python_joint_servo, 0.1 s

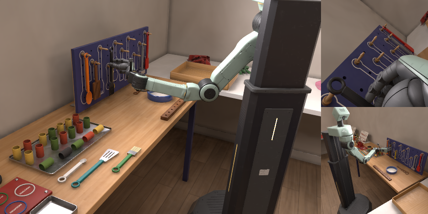R joints -87 31 71 95 65 -13, 330 715 255, 51 86 0, 86 -51 0, 11, tips 20 41 149, 31 71 149, 8 71 149, -13 51 67. Torso joints 638. Base. Camera -1281 648 744, 90 -11 -42, -10 -99 5
arm.servo_j([-1.522, 0.533, 1.247, 1.666, 1.139, -0.226])
arm.gripper.move(0.011)
arm.move_thumb(0.020, 0.041, 0.149)
arm.move_index(0.031, 0.071, 0.149)
arm.move_middle(0.008, 0.071, 0.149)
arm.move_ring(-0.013, 0.051, 0.067)
torso.move(0.638)
base.move(0.000, 0.000, 0.000)

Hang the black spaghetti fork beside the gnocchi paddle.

arm.servo_j([-1.523, 0.543, 1.233, 1.669, 1.150, -0.231])
arm.gripper.move(0.000)
arm.move_thumb(0.021, 0.059, 0.143)
arm.move_index(0.030, 0.063, 0.147)
arm.move_middle(0.007, 0.063, 0.146)
